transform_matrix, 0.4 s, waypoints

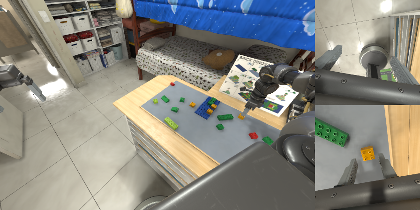R 333 -761 67, 0 0 -100, 36 -93 0, 47. L 591 259 360, 0 0 -100, 0 -100 0, 110. Base. Head -26 46. Camera 123 -35 651, 63 -30 -72, -44 -90 0
right matrix: 0.934 0.358 -0.001 0.333 0.358 -0.934 0.003 -0.761 0.000 -0.003 -1.000 0.067; gripper: 0.047
left matrix: 1.000 0.000 -0.001 0.591 0.000 -1.000 0.000 0.259 -0.001 0.000 -1.000 0.360; gripper: 0.110
base: 0.000 0.000 0.000
head: -0.451 0.801

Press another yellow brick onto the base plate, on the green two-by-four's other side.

right matrix: 0.934 0.358 -0.001 0.333 0.358 -0.934 0.003 -0.762 0.000 -0.003 -1.000 0.050
left matrix: 1.000 0.000 0.000 0.591 0.000 -1.000 0.000 0.259 0.000 0.000 -1.000 0.360
base: 0.000 0.000 0.001
